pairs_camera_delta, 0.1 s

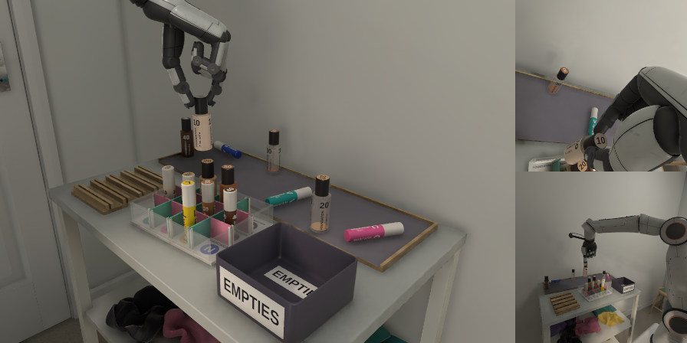R -108 -141 789, 1 92 39, 94 -14 30, 8, tips 22 46 176, 22 86 178, 10 64 89, -14 61 79, -31 59 72. Base. Camera 1200, 1 -92 -38

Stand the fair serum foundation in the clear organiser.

position x=-22 y=+25 z=+17 rotation rx=-0.1 ry=-0.8 rz=+0.2 grip=-8 thumb thumb_x=+1 thumb_y=+12 thumb_z=-4 index index_x=+2 index_y=-11 index_z=-4 middle middle_x=+0 middle_y=-1 middle_z=+0 ring ring_x=+0 ring_y=+0 ring_z=+0 little little_x=+1 little_y=+0 little_z=+0 | base forward=+0 left=+0 turn_left=+0.0
